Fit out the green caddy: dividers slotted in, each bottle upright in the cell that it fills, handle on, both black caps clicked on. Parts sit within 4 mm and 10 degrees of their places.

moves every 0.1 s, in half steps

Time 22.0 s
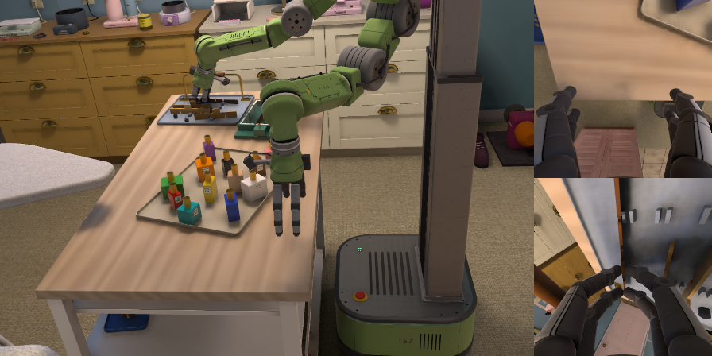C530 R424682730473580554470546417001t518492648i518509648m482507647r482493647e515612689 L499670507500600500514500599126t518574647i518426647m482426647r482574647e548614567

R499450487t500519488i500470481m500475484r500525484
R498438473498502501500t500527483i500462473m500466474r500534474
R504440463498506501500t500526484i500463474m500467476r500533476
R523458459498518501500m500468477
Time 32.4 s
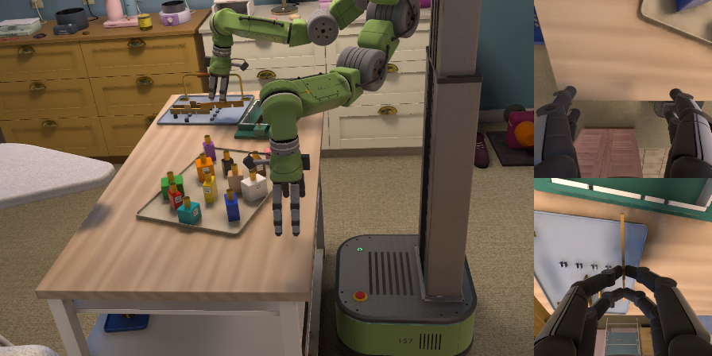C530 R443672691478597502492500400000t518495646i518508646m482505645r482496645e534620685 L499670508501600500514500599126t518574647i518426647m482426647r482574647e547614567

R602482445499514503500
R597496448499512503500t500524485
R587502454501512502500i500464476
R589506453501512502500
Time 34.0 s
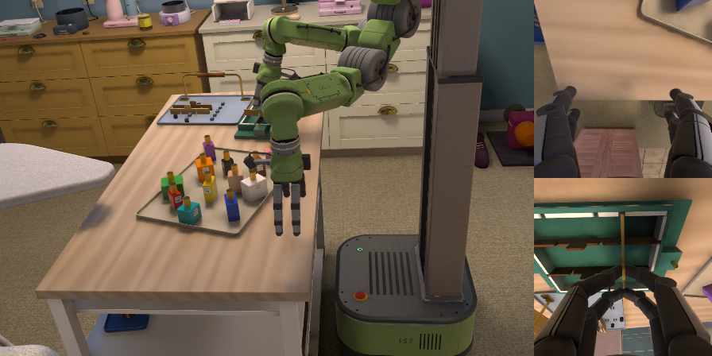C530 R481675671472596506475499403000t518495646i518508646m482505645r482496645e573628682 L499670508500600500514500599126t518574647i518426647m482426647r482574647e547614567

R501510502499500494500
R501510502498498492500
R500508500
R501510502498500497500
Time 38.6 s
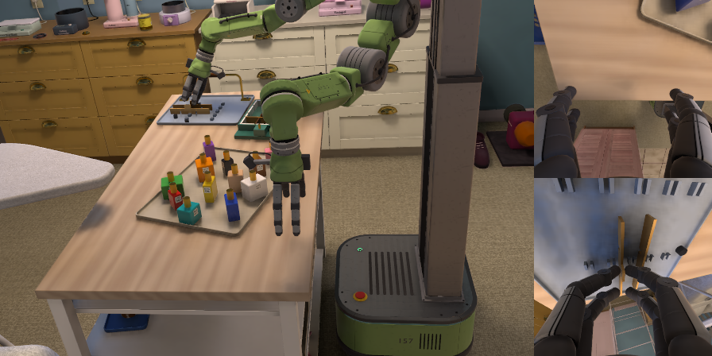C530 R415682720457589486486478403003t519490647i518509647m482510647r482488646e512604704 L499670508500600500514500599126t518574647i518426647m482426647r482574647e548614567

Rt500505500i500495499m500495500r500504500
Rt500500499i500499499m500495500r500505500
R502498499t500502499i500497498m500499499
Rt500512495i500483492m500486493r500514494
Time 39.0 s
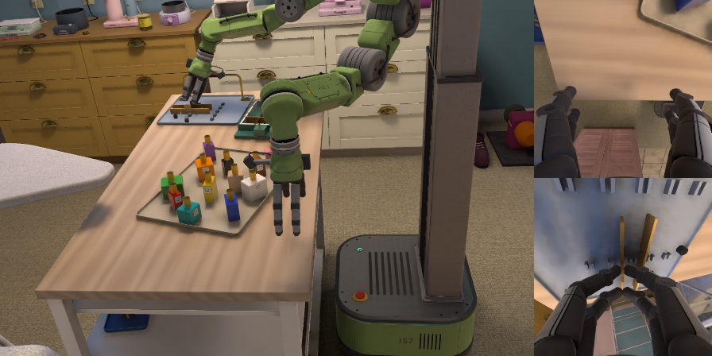C530 R415682720457589486486478403002t519491647i518509647m482506647r482492647e512604704 L499670508500600500514500599126t518574647i518426647m482426647r482574647e548614567

R503484501t500522489i500470483m500474483r500527484
R505460504t500527483i500462474m500465475r500534475
R509438504
R517432497t500526484m500467477r500533477
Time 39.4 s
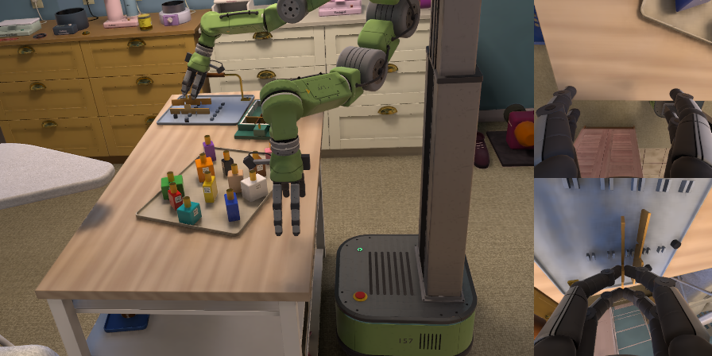C530 R415676720456589486486478403000t519494646i518507646m482504645r482495645e515606704 L499670508500600500514500599126t518574647i518426647m482426647r482574647e548614567

R529448478503500501500
R542472453503502501500
R557494430503502501500
R566500415504502500500
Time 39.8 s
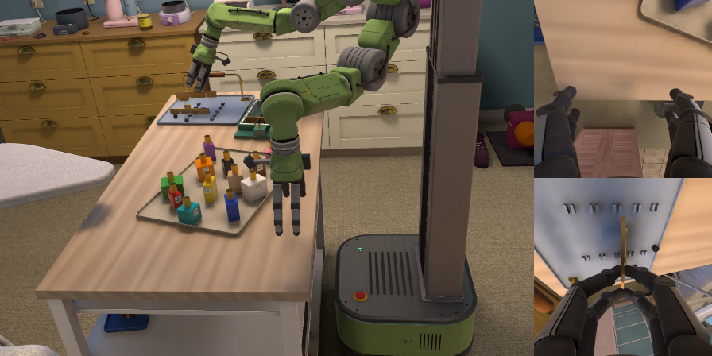C530 R421669714456589488485480403000t519494646i518507646m482504645r482495645e525614697 L499670508500600500514500599126t518574647i518426647m482426647r482574647e548614567

R576504412505502501500
R582504413505502501500e586550453
R587504419504502500500e589544458
R590502425504502500500e590534464
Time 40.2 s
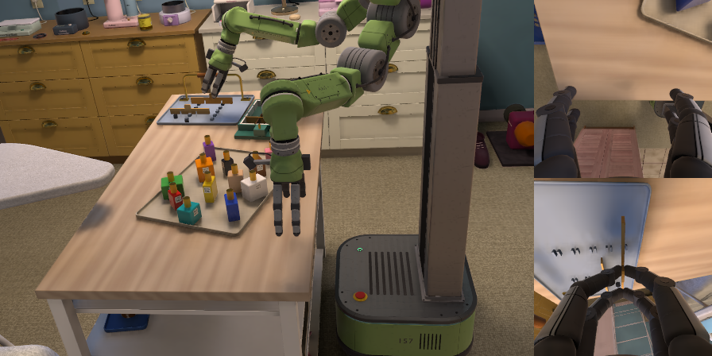C530 R439669695455589493483484403000t519494646i518507646m482504645r482495645e543624688 L499670507500600500514500599126t518574647i518426647m482426647r482574647e547615567

R597502432504502500500e597528472
R603504443504502500500
R601504455503500501500
R594504471503500501500
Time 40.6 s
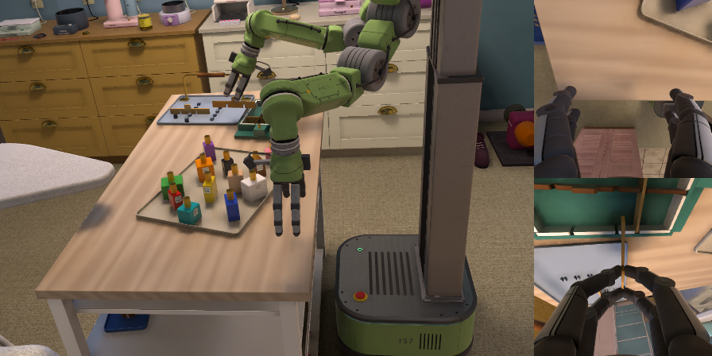C530 R459669684454589497482488402000t519494646i518507646m482504645r482495645e563628683 L499670507500600500514500599126t518574647i518426647m482426647r482574647e547614567

R589504478503500501500
R595506480504502500500
R593508481504502500500
R583512484
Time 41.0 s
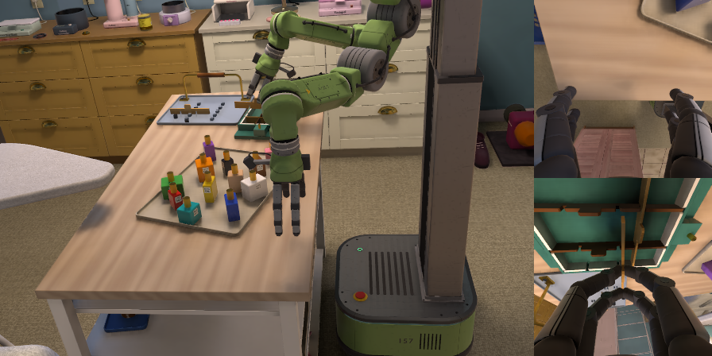C530 R477670680453588501481490402000t519494646i518507646m482504645r482495645e582629683 L499670508500600500514500599126t518574647i518426647m482426647r482574647e547614567

R558512489503500501500
R529508495
hold
hold
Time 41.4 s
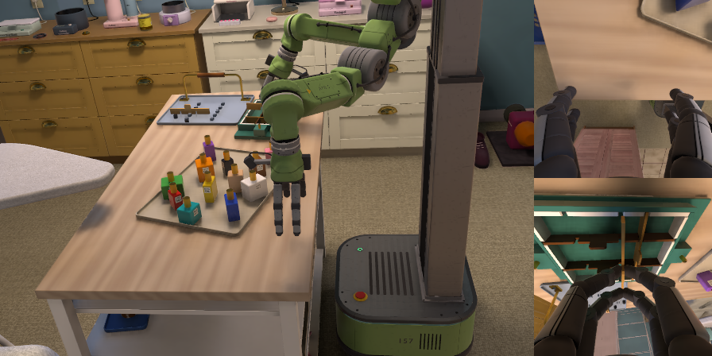C530 R485672678453588502481492402000t519494646i518507646m482504645r482495645e590628684 L499670508500600500514500599126t518574647i518426647m482426647r482574647e547614567

R499500503499500498500
hold
R503500501504502500500
R503502498512504500500
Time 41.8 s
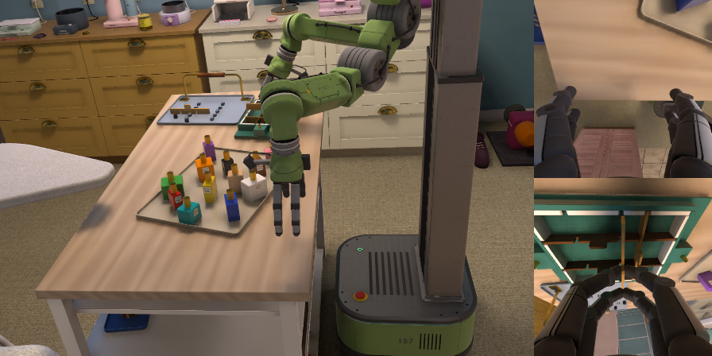C530 R485672678454589502480492402000t519494646i518507646m482504645r482495645e590628684 L499670508500600500514500599126t518574647i518426647m482426647r482574647e547614567

R503504498513504502500
R502508499508500502500
R503512501
R503510501500502500500
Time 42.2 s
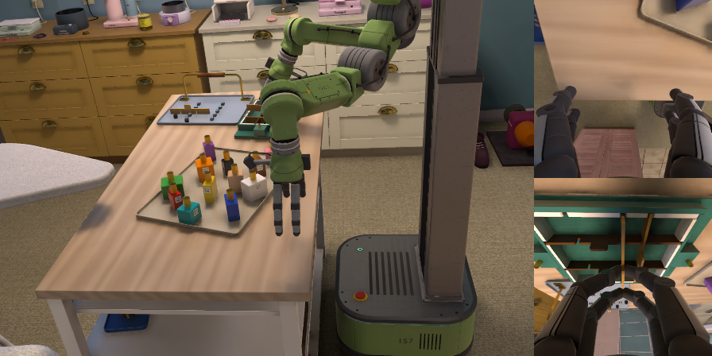C530 R485673678453588509479499402000t519494646i518507646m482504645r482495645e590628685 L499670508500600500514500599126t518574647i518426647m482426647r482574647e547614567

R503508501
R503508501497502495500
R501508502498500492500
R500506500499498494500
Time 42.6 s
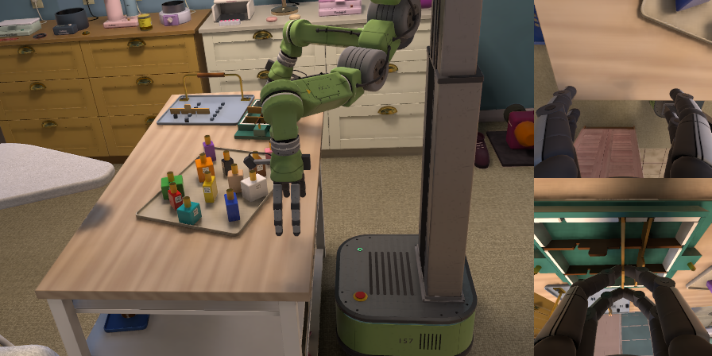C530 R485675678455589508478498403000t519494646i518507646m482504645r482495645e589628685 L499670508500600500514500599126t518574647i518426647m482426647r482574647e547614567

R498508501498498497500
R499512503494500497500
R500516504492500498500
R501518506488500500500
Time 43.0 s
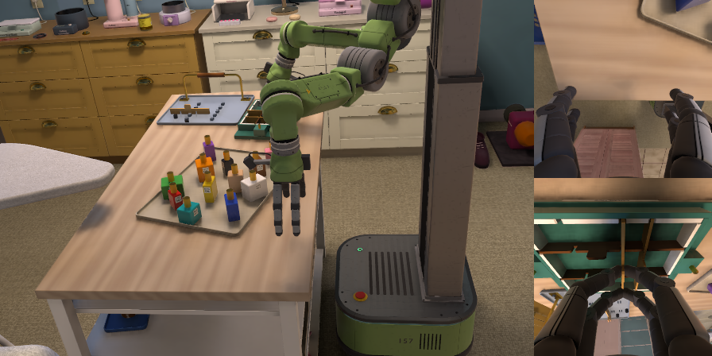C530 R485678678458591505478495402000t519494646i518507646m482504645r482495645e587629684 L499670508500600500514500599126t518574647i518426647m482426647r482574647e547614567

R503516505489500502500
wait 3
Rt500520489i500470482m500474484r500526484
R501498502t500507497i500489496m500490496r500509496
Rt500499500i500501500m500501500r500499500
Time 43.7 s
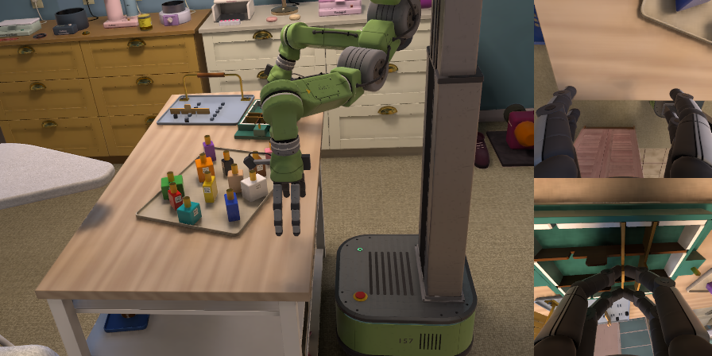C530 R485680679457590501479491403000t519493646i518507647m482504645r482494646e588629683 L499670508500600500514500599126t518574647i518426647m482426647r482574647e547614567

Rt500499500i500501500m500501500r500499500
R501498502t500499499i500501499m500502499r500499499
R501494502t500498499i500502499m500502499r500499499
R502472499t500495500i500505500m500505500r500495500
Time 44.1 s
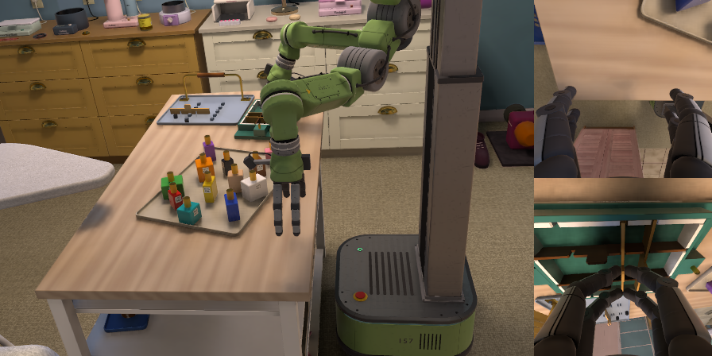C530 R485679679457590501478491403003t519491646i518510647m482507645r482492645e588629683 L499670508500600500514500599126t518574647i518426647m482426647r482574647e547614567

R497454502t500490500i500510500m500510501r500491501
R470458515502500499500t500492500i500508500m500510501r500491501
R438476529t500495500
R414492539502500499500
